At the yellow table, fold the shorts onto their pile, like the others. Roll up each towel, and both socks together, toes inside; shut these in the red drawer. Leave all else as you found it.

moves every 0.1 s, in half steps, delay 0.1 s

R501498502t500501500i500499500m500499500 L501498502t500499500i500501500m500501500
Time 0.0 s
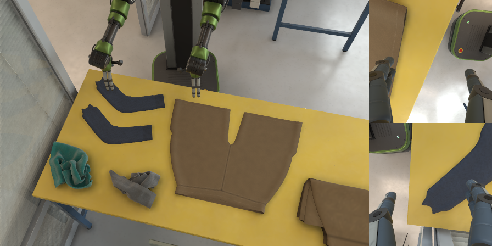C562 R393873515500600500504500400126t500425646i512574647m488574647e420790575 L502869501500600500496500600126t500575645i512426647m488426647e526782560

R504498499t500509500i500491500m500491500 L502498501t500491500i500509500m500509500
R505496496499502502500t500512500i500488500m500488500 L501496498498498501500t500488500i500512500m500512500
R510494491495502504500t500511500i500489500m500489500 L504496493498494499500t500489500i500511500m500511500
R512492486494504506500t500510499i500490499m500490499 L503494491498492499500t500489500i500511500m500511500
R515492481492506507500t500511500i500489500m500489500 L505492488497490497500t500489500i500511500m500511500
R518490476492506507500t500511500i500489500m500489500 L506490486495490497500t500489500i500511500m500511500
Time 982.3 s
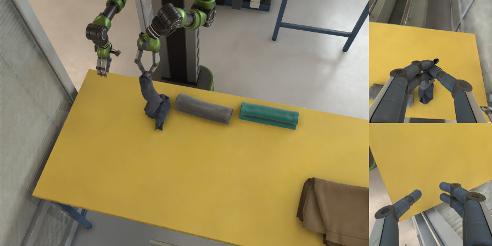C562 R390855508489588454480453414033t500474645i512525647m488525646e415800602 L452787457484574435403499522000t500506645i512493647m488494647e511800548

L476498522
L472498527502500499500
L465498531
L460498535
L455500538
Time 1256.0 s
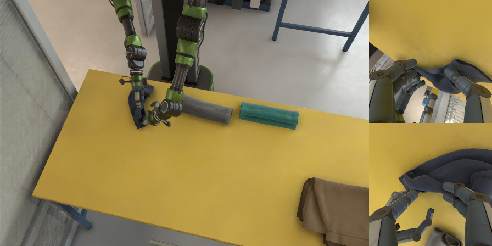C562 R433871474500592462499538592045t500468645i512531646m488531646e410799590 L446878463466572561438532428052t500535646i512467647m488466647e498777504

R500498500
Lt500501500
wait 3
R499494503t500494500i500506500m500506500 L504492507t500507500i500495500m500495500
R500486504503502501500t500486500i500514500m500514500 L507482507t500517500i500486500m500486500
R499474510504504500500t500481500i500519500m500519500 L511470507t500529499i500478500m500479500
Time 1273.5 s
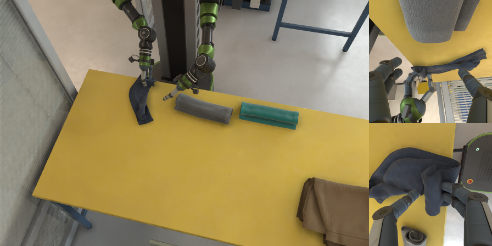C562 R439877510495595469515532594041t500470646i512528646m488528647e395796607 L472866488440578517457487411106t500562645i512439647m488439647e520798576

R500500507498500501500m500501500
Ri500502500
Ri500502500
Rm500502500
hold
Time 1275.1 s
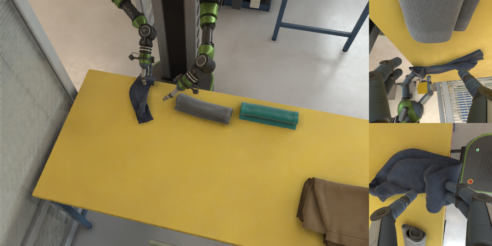C562 R439874512494594467516534593054t500465646i512537647m488536646e393795608 L472866488440578517457487411106t500562645i512439647m488439647e520798576

R504490526482504505500
R505496530477504505500m500498500
R505500527474502504500
R506502525474502504500i500499500
R505506523475502506500
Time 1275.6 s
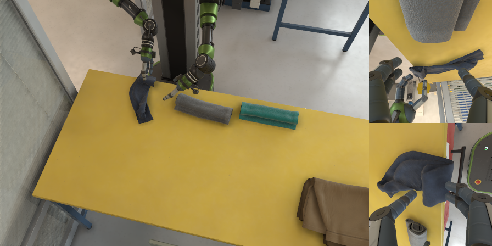C562 R439872517491588454517547587052t500465646i512535647m488534646e386794605 L472866488440578517457487411106t500562645i512439647m488439647e520798576

R505508523477504505500
R506510520477504505500
R505514518477504505500
R504516514477504505500
R502518511477502505500
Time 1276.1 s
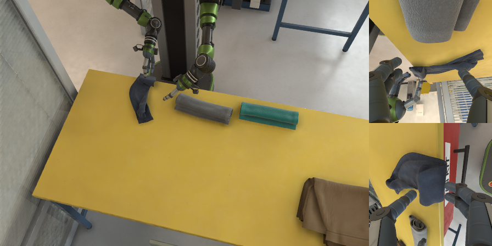C562 R440874520487580441517560578052t500465646i512534647m488534646e385795600 L472866488440578517457487411106t500562645i512439647m488439647e520798576

R503520508478502507500
R503524508478502507500
R502526506478500507500
R500526504480500506500
R499522503483500503500
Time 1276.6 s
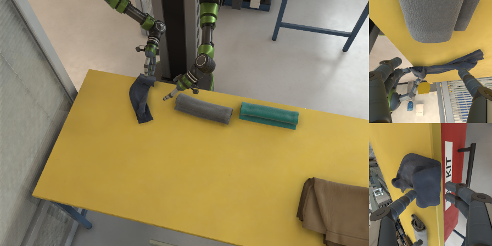C562 R440878522483568429516573567052t500465646i512534647m488534646e391797593 L472866488440578517457487411106t500562645i512439647m488439647e520798576

R501514502
R501506502
hold
hold
R499504503
R499508503498498501500
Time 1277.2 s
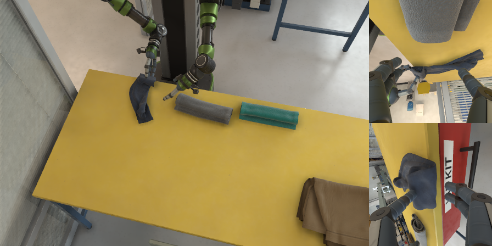C562 R440881522482563424515578561052t500465646i512534647m488534646e396798591 L472866488440578517457487411106t500562645i512439647m488439647e520798576

R501514502
R501516502497498502500
R501516502496500500500
R499516503496500500500
R499516503496500500500
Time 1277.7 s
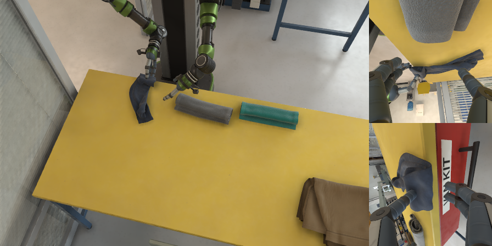C562 R440884522482561423513579560052t500465646i512534647m488534646e398798590 L472866488440578517457487411106t500562645i512439647m488439647e520798576

R499514503497500502500
R500510504497500502500
R502506506497500502500
R503504508
R503502508497500499500
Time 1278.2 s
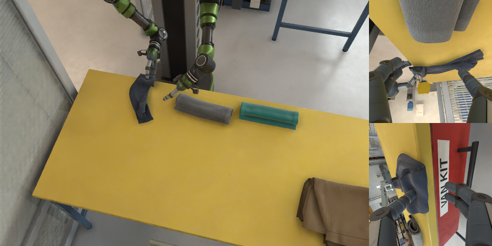C562 R440886522482559421513581557052t500465646i512534647m488534646e403799589 L472866488440578517457487411106t500562645i512439647m488439647e520798576

R501500509
R501500509
hold
Rt500501499
hold
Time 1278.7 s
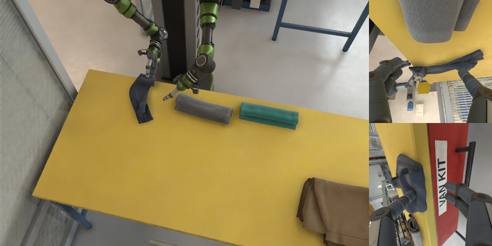C562 R441887524482558420513582556052t500465646i512534647m488534646e404799588 L472866488440578517457487411106t500562645i512439647m488439647e520798576

hold
R500498500t500505500i500495500m500495500
R501494497
R500492496498500501500i500495500
R498492497t500504500i500495500m500495500
R498492497t500504500i500495500m500495500
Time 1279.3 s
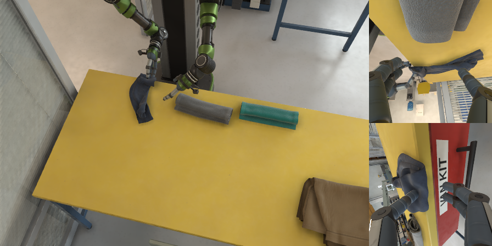C562 R441886523482557420513582556042t500470645i512529647m488529646e403799588 L472866488440578517457487411106t500562645i512439647m488439647e520798576

R498492497t500504500i500495500m500495500
R500492496t500504500i500495500m500495500
R501494497t500504500i500495500m500495500
R501494497500502500500t500504500i500495500m500496500
R501492497t500504500i500495500m500496500
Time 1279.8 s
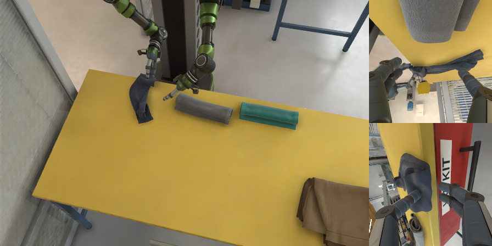C562 R441884522482557420513582556030t500475645i512522647m488522646e402799589 L472866488440578517457487411106t500562645i512439647m488439647e520798576

R500492496t500504500i500495500m500496500
R500492496t500504500i500495500m500496500
R498492497t500504500i500495500m500496500
R498492497t500504500i500495500m500496500
R498492497t500504500i500495500m500496500
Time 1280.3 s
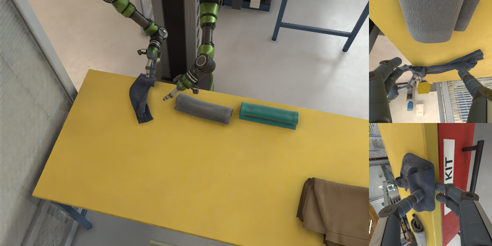C562 R440883521481557420513582556017t500481645i512515647m488516646e400799590 L472866488440578517457487411106t500562645i512439647m488439647e520798576

R501492497t500504500i500495500m500496500
Rt500504500i500495500m500495500
R500496500t500504500i500495500m500495500
Rt500504500i500494500m500495500
Rt500505500i500494500m500495500
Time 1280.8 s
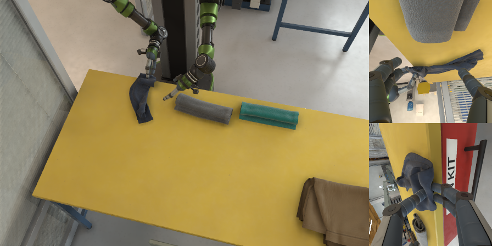C562 R440882521481557420513582556006t500486645i512508647m488510647e399798590 L472866488440578517457487411106t500562645i512439647m488439647e520798576

Rt500505500i500494499m500495500
Rt500506500i500493499m500495500
Rt500502499m500494500
Rm500493499
Rt500506498i500495498m500496498
Rt500511497i500494497m500495497
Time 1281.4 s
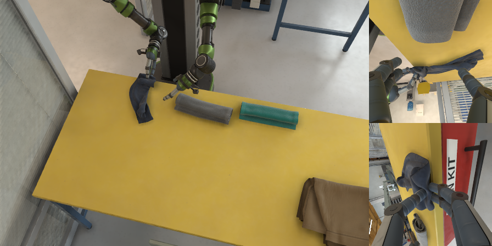C562 R440882521481557420513582556002t500487647i512505648m488506647e399798590 L472866488440578517457487411106t500562645i512439647m488439647e520798576

Rt500514495i500491496m500494496
Rt500514494i500490495m500492496
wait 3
R501494502504500500500
R499486503509500499500
R498476501517500496500
R497470499522500493500
R498470497526500493500
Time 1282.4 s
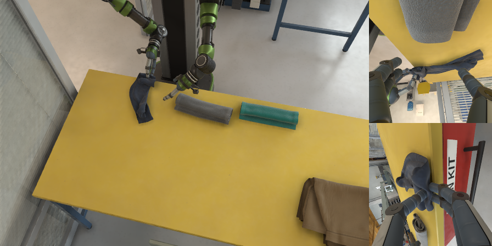C562 R440879521482562424514578561001t500487647i512505648m488506647e393797592 L472866488440578517457487411106t500562645i512439647m488439647e520798576

R498472497526500493500
R498474494526500493500
R499476491526500493500
R499478487526500493500
R497480488526498493500
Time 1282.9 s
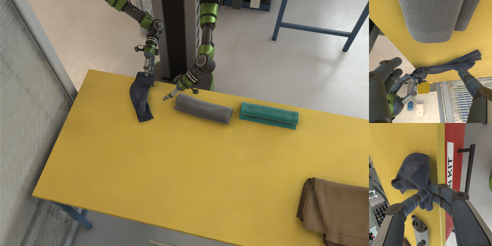C562 R440875520485576437517565574001t500488646i512506648m488506647e387795598 L472866488440578517457487411106t500562645i512439647m488439647e520798576

R497480488526498493500
R495482489526500493500
R497482488526500493500
R499484487526500493500
R498484485526500493500
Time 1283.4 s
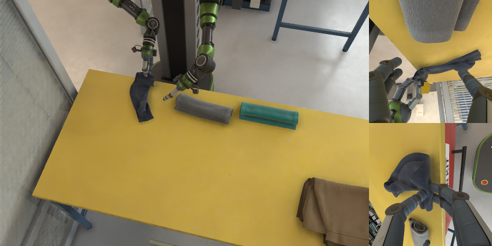C562 R439871517489587453520548585001t500488646i512506648m488507647e387794605 L472866488440578517457487411106t500562645i512439647m488439647e520798576

R496484483526500493500
R496486483528500492500
R496486483526500493500
R496488486523500495500
R496492490518500495500
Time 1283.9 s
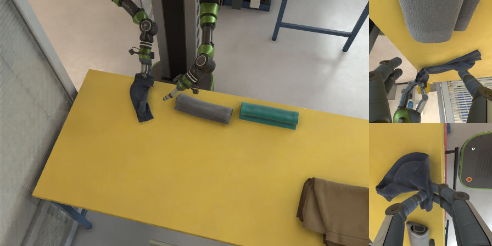C562 R439869514494596473522528594001t500488646i512506648m488507647e393795608 L472866488440578517457487411106t500562645i512439647m488439647e520798576

R498494494
hold
hold
hold
hold
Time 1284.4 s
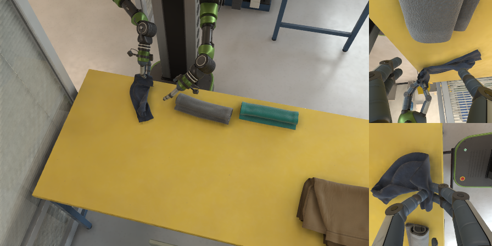C562 R438868513495598479522521595001t500488646i512506648m488507647e395795608 L472866488440578517457487411106t500562645i512439647m488439647e520798576

R501500502
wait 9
R499498498504498500500
R498498497511498498500
R498494489518498495500
R495494484525498494500
R494494480527496495500
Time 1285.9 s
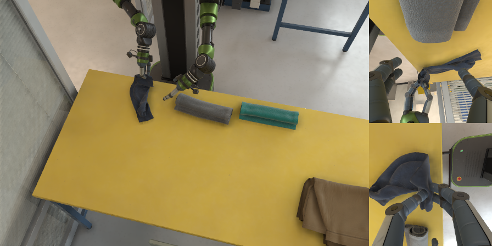C562 R438868512497599488522512597001t500488646i512506648m488507647e398796607 L472866488440578517457487411106t500562645i512439647m488439647e520798576

R496494479529494493500
R496494479529494493500
R496496479531496492500
R496496479531496492500
R496498479532496494500
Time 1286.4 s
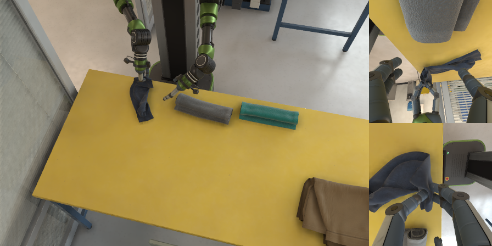C562 R437867508501600507519492598001t500488646i512506648m488507647e405798600 L472866488440578517457487411106t500562645i512439647m488439647e520798576

R496498479530496495500
R493502478530496495500
R495504477530496495500
R495506477530496495500
R496506479530496495500
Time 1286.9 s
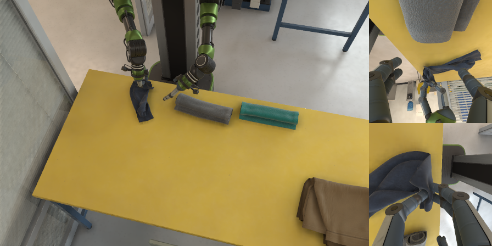C562 R436867503504595529515470594001t500488646i512506648m488507647e411799587 L472866488440578517457487411106t500562645i512439647m488439647e520798576

R496508479530496495500
R496508479530494495500
R498510478530494495500
R496510479530494495500
R496512479530492495500
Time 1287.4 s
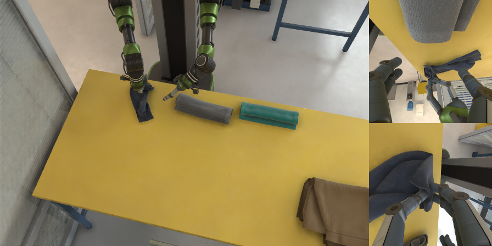C562 R436869499506585552510448585001t500489646i512506648m488507647e416797567 L472866488440578517457487411106t500562645i512439647m488439647e520798576

R497516481530492495500
R496518483528492496500
R498522489525496498500
R500522496518498498500
hold
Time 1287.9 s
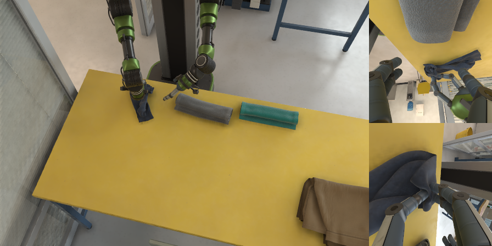C562 R435873496505574567505432574001t500489646i512506648m488507647e418793553 L472866488440578517457487411106t500562645i512439647m488439647e520798576

hold
R499502503500500500500
hold
hold
hold
hold
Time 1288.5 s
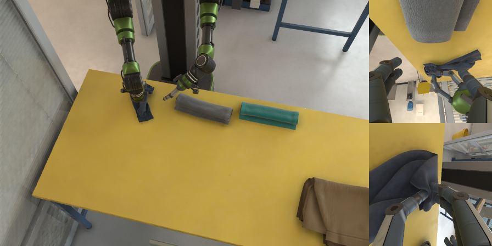C562 R435874496505572569505430572001t500489646i512506648m488507647e418791549 L472866488440578517457487411106t500562645i512439647m488439647e520798576

R498500501491500501500
R498500501482500502500
R498502501473500503500
R500502500467500504500
R500502500464500504500
R500502500462500503500
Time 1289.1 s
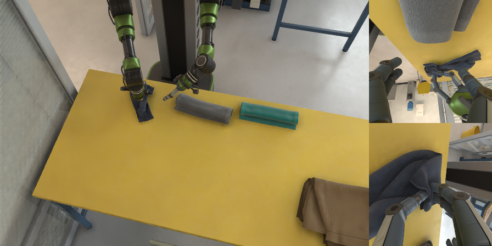C562 R435875495504582557506442582001t500489646i512506648m488507647e417795560 L472866488440578517457487411106t500562645i512439647m488439647e520798577

R499500503462500503500
R499500503462500503500
R499500503462500503500
R499500503463500502500
R499500503466498503500
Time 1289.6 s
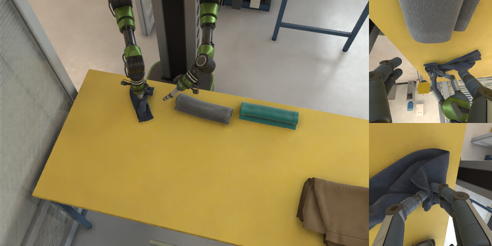C562 R435876494502593536507464593001t500489646i512506648m488507647e415798573 L472866488440578517457487411106t500562645i512439647m488439647e520798576

R499500503471500502500
R502500503481500503500
hold
hold
hold
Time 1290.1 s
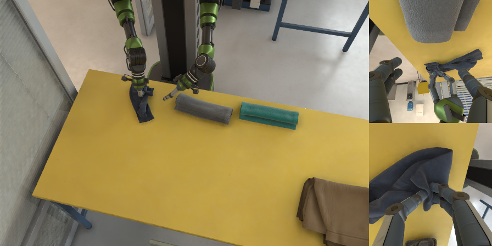C562 R435876494501598518507482598001t500488646i512506648m488507647e412799582 L472866488440578517457487411106t500562645i512439647m488439647e520798576

hold
R498498501488500500500t500509496i500492496m500494497
R499498498477498501500t500499498i500504498m500505499
R499498498469498500500t500487500i500517499m500517500
R501498497468500501500t500483500i500521499m500520500
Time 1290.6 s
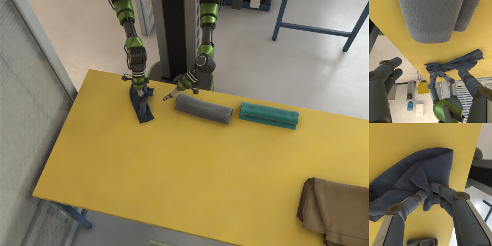C562 R435876494501599513507487599002t500488645i512507647m488508647e412799585 L472866488440578517457487411106t500562645i512439647m488439647e520798576

R499498498471500502500t500484501i500520500m500520500
R498498497471500502500t500492500i500511500m500515499
R498498497475500502500i500504500m500511499
R499498498478500502500
R501496497479500501500
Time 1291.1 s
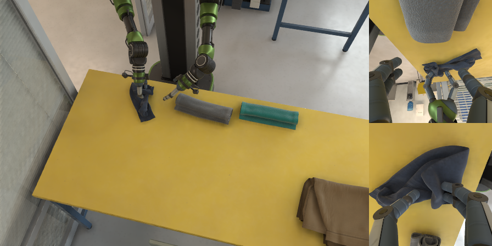C562 R435876492500600491507509599042t500471646i512528647m488531646e409799593 L472866488440578517457487411106t500562645i512439647m488439647e520798576

R500496500481500503500m500501500
R500496500482500502500m500499501
R502496499484500501500m500498501
R501496497486500500500i500499500m500497501
R501496497488500500500m500496501
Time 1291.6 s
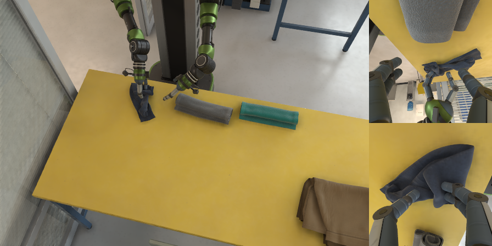C562 R435875491499598478507522597043t500471646i512528647m488533646e407799597 L472866488440578517457487411106t500562645i512439647m488439647e520798576

R498496497489500502500m500496500
R501496497491500501500m500496500
hold
R500498500m500498500
hold
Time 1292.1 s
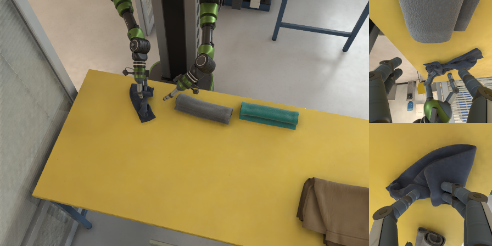C562 R435874490498596471507529595040t500471646i512528647m488528647e406798599 L472866488440578517457487411106t500562645i512439647m488439647e520798576

hold
Rm500501500
hold
Ri500501500
R501492502t500498500i500502500m500502500
R501482502
R500474504501500502500
R499470506503500501500i500501500
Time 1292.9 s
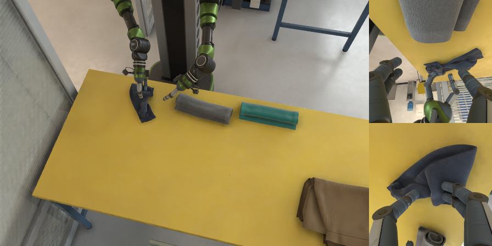C562 R435873490499596471507529595042t500469646i512529647m488529647e406798599 L472866488440578517457487411106t500562645i512439647m488439647e520798576

R500476512
R499486517503502501500
R498494527503504501500
R498498534503506501500
R497500540503506501500
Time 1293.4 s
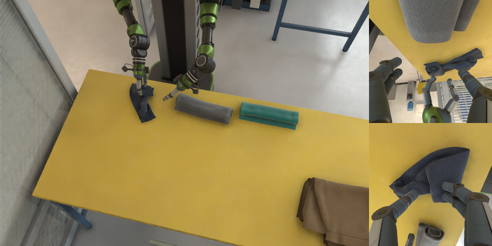C562 R435869493498596473508527596044t500469646i512530647m488530647e405798602 L472866488440578517457487411106t500562645i512439647m488439647e520798576

R498500542502506499500
R500502540
R503504538500504500500
R504504536500504500500
R503504531500504500500
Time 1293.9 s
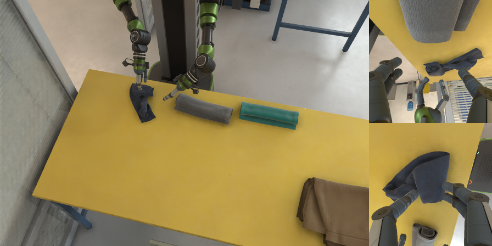C562 R434869501497597474511526596044t500469646i512530647m488530647e401797606 L472866488440578517457487411106t500562645i512439647m488439647e520798576

R502502522500504500500
R501502513
hold
hold
hold
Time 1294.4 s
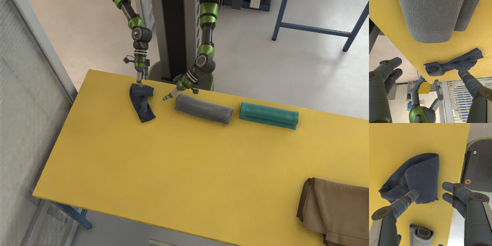C562 R435870505496596474514526596044t500469646i512530647m488530647e399796608 L472866488440578517457487411106t500562645i512439647m488439647e520798576

R499504503498502501500
R499510503498504501500
R499516503497506499500
R499520503497508499500
R500520504
R500520504498504501500
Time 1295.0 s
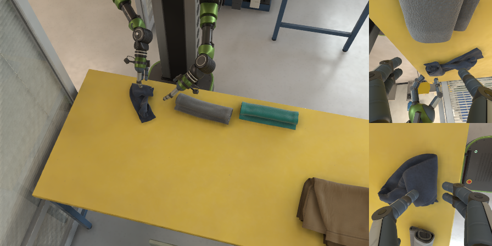C562 R434873505495596473517528595044t500469646i512530647m488530647e399796607 L472866488440578517457487411106t500562645i512439647m488439647e520798576

R499520503498502501500
R501522502498502501500
R501520502
R501518502
hold
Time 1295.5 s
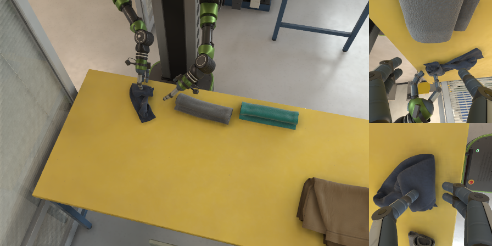C562 R434877505494596472518528594044t500469646i512530647m488530647e399797606 L472866488440578517457487411106t500562645i512439647m488439647e520798576

hold
hold
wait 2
R499500498497500499500t500505500i500495500m500495500
R498502497496500500500
R500502496494500502500t500505500i500495500m500495500
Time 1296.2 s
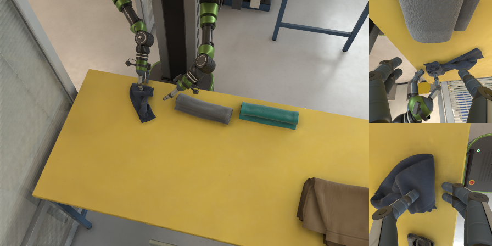C562 R434878505494596471518530594037t500472646i512527647m488527647e400797606 L472866488440578517457487411106t500562645i512439647m488439647e520798576

R500502496492500503500t500505500i500495500m500495500
R500500496491500501500t500505500i500495500m500495500
R500500496489500502500t500505500i500495500m500495500
R497502495489500502500t500505500i500495500m500495500
R497502495488500503500t500505500i500495500m500495500
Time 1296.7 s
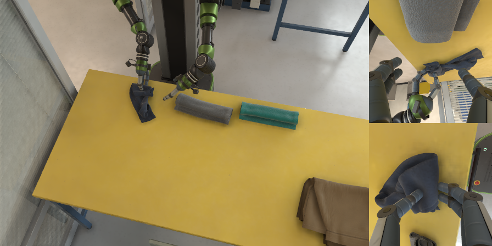C562 R434879504493594466518535592025t500478646i512521647m488520647e400797605 L472866488440578517457487411106t500562645i512439647m488439647e520798576

R497502495485500502500t500505500i500495500m500495500
R500500496483500504500t500505500i500495500m500495500
R500502496479500504500t500506500i500495500m500495500
R500502496477500505500t500506500i500494500m500494500
R500504496473500505500t500506500i500494500m500494500
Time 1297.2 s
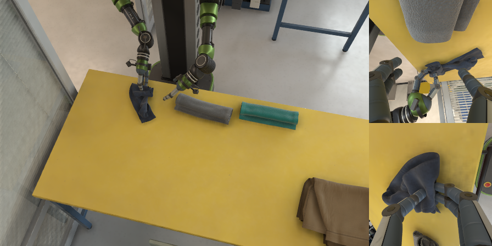C562 R434879502491588453517548586012t500485646i512514647m488514647e398797605 L472866488440578517457487411106t500562645i512439647m488439647e520798576

R501502497471500507500t500507499i500494499m500494499
R502502499477500505500t500503499i500493499m500493499
R502500499i500493499m500493499
Ri500493499m500493499
Ri500493499m500492499
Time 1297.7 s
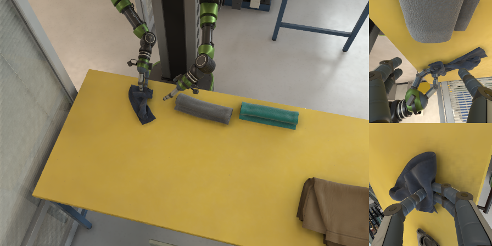C562 R434879501488581442516559579009t500484647i512509648m488510648e398797603 L472866488440578517457487411106t500562645i512439647m488439647e520798576

Ri500492499m500492499
Ri500492499m500492499
Rt500508497i500495497m500495497
Rt500513496i500493496m500492496
Rt500516494i500491495m500490495
Rt500516494
hold
Ri500490496
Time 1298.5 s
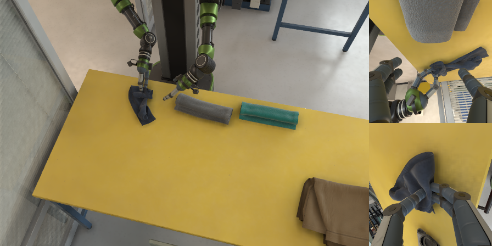C562 R434879501488580442516559579006t500483647i512507648m488507648e398797603 L472866488440578517457487411106t500562645i512439647m488439647e520798576

hold
R499494503504500500500
R498488501508500497500
R499480498514500496500
R500474496518500495500
R498470494523498495500
R500470493526498496500
